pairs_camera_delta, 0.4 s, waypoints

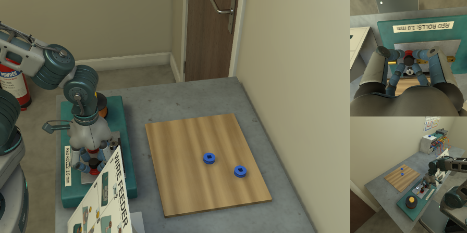R -218 121 1145, -2 74 67, 61 -53 60, 33, tips 0 -26 157, 26 0 157, 0 26 157, -26 0 157. Base. Camera 959, 2 -74 -67

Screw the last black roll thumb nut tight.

position x=+0 y=+0 z=+0 rotation rx=+0.6 ry=-35.9 rz=-32.7 grip=-10 thumb thumb_x=+0 thumb_y=+5 thumb_z=+0 index index_x=-5 index_y=+0 index_z=+0 middle middle_x=+0 middle_y=-4 middle_z=+0 ring ring_x=+5 ring_y=+0 ring_z=+0 | base forward=+0 left=+0 turn_left=+0.0
